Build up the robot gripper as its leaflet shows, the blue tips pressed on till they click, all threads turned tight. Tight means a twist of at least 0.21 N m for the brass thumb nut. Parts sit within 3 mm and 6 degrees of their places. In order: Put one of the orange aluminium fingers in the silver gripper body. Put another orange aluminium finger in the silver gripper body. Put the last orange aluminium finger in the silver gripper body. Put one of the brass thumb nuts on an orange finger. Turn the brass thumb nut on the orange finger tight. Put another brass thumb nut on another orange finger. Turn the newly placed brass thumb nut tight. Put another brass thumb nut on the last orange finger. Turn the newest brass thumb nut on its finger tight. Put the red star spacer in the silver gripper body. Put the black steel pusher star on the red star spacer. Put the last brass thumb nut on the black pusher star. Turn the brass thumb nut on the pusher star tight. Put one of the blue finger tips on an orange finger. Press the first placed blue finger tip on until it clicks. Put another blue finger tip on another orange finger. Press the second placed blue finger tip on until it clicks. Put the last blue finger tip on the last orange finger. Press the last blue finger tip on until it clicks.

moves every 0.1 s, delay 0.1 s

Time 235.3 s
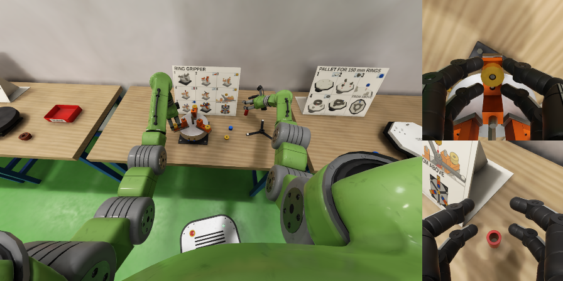C557 R559657427452562563580500561040t518472647i518528647m482528646r482472647e567599316 L450648373500600500449500586021t518518646i518482647m482482647r482518646e450605297

L499500498500458500500t500498500i500503500m500503500r500498500
L499502499500466500500t500496500i500505500m500505500r500496500
L499504499500477500500t500496500i500505500m500505500r500496500
L499503498500488500500t500496500i500505500m500505500r500496500
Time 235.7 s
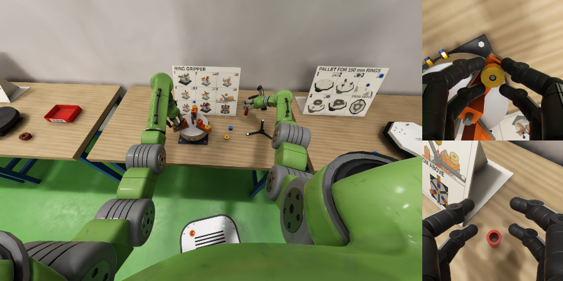C557 R559657427452562563580500561040t518472647i518528647m482528646r482472647e567599316 L450650373500600500411500546015t518515646i518485647m482485647r482516646e450602297

Lt500496500i500505500m500505500r500496500
Lt500496500r500496500
Lt500497499i500505498m500506498r500495498
Lt500491496i500514493m500515493r500486494
